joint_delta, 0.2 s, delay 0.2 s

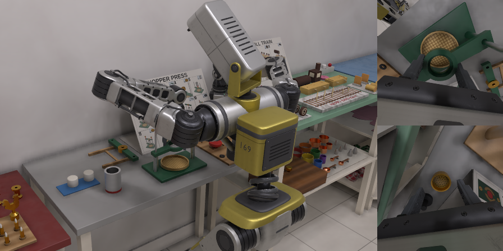R joints 98 46 -118 66 -75 72 152, 540 -361 47, 0 0 -100, -70 71 0, 72. L joints 108 25 -110 122 97 -72 48, 322 58 98, 0 0 -100, 71 71 0, 66. Torso joints 325. Base. Camera -841 935 854, 71 -57 -42, -62 -79 3

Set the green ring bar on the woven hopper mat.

L487495483499478515507490 B500500500
